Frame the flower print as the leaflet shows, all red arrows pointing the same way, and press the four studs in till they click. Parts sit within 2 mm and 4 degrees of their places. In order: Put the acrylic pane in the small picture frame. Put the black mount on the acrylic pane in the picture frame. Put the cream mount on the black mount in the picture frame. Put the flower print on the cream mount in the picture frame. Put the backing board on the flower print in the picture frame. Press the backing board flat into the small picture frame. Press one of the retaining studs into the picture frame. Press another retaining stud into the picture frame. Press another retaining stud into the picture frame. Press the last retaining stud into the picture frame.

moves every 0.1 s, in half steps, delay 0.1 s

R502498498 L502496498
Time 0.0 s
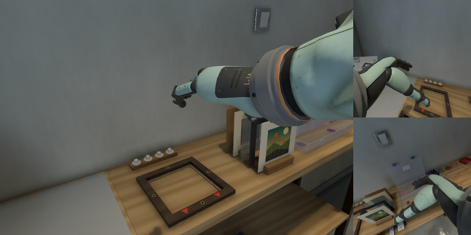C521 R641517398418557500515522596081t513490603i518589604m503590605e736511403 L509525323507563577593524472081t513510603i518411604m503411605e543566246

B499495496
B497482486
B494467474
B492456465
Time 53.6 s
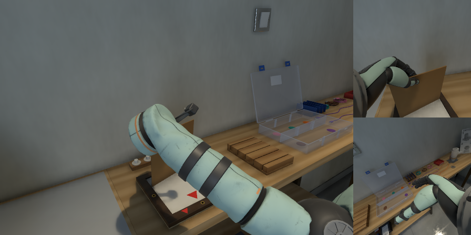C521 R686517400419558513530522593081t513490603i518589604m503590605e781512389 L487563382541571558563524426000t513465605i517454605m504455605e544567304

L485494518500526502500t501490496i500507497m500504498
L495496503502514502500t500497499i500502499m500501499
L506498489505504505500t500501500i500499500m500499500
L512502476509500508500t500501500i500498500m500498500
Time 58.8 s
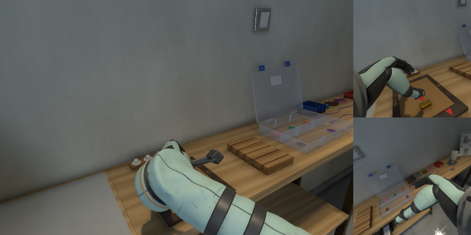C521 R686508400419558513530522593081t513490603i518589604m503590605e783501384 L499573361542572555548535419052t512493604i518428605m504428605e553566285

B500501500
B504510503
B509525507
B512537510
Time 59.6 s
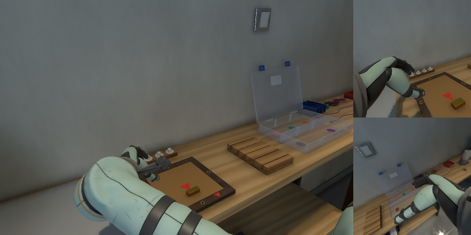C521 R659508404419558510527522594081t513490603i518589604m503590605e761501391 L475574358541572557551533421052t512493604i518428605m504428605e535566285

hold
hold
hold
hold
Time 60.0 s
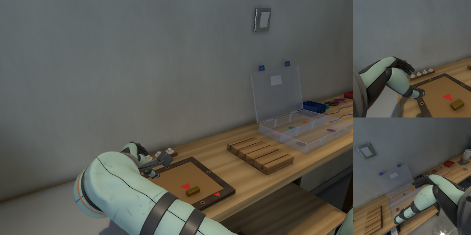C521 R663508404418557510527522594081t513490603i518589604m503590605e759501391 L477571357539572557551535421052t512493604i518428605m504428605e533566284

hold
hold
hold
hold
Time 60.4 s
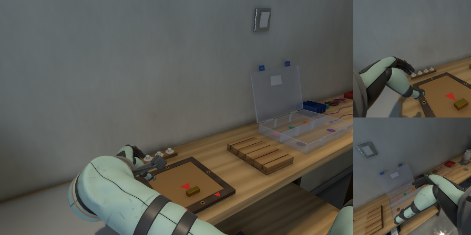C521 R660508404419558510527522594081t513490603i518589604m503590605e758501392 L475573358540572557551534421052t512493604i518428605m504428605e532566284

hold
hold
Lt500503500i500496500m500498500
Lt500509501i501490501m500493501
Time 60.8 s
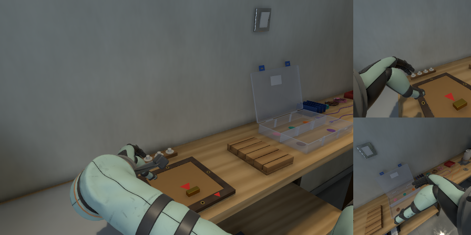C521 R660508404419558510527522594081t513490603i518589604m503590605e758501392 L476572358540572557551534421052t512493604i518428605m504428605e532566284

Lt500514500i502487500m501487501
Lt500514499i502488499m502485500
Lt500509498i501493498
hold
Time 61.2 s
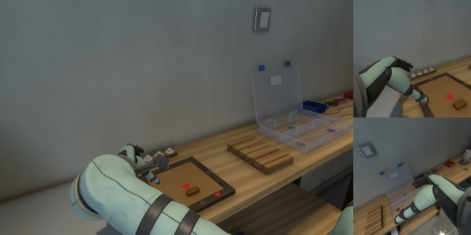C521 R661508404419558510527522594081t513490603i518589604m503590605e759501392 L476572358540572557551534421081t512507604i520413605m505414606e532566284

hold
hold
L498500512494492501500t500493501i500502500m500503500
L494506525485486504500t500487501i500507500m500509500
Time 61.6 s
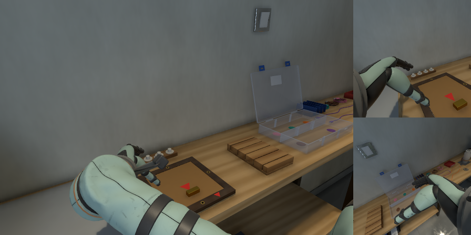C521 R660508404419558510527522594081t513490603i518589604m503590605e758501392 L475572358539573557552534421081t512510603i520415606m506411606e532566284

L490510535481480505500t500485501i500509500m500511500
L487512542477474506500t500488500m500511500
L484512546475472506500t500489500i501507499m500511500
L484512544475472506500t500488500i501508500m500512500
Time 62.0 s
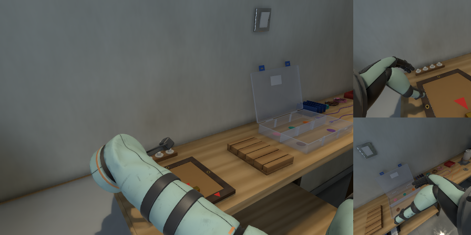C521 R660508404419558510527522594081t513490603i518589604m503590605e758501392 L472576367528582549563523426057t512494605i520425606m506424606e531563285

L484512544475472506500t500488500i500509500m500512500
L486510544475474506500t500489500i500511500m500512500
L486510544474474508500t500491500i500512500m500512500
L484512544474472508500t500497500i500507500m500506500
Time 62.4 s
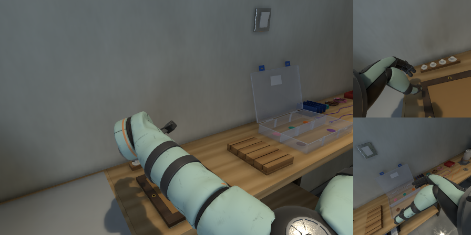C521 R660508404419558510527522594081t513490603i518589604m503590605e758501392 L468580376517591537576511436030t512480605i520437606m506439606e526554289

L484510544475472506500i500504499
L484510544475472506500t501496499i500504499m500503499
L484510546475472506500t500498500e481462574
L479512549474472508500t500497499e484476591
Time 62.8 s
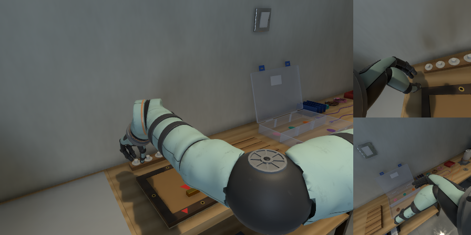C521 R660508404419558510527522594081t513490603i518589604m503590605e758501392 L464584386507598521588504452019t513476604i520444605m506444605e520543300

L472516558476472508500t500501500e491504610
L469518564479474506500t500501500
L475516561483482505500
L484512548487488504500
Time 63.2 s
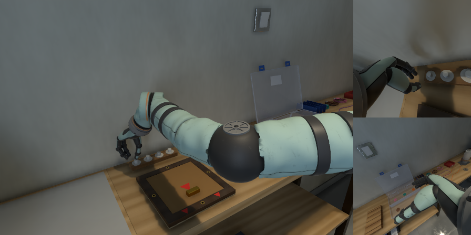C521 R660508404419558510527522594081t513490603i518589604m503590605e758501392 L458588397502600506595500468018t513476604i520446605m506446605e518543322

L496504526
L503498509
L502496498
hold
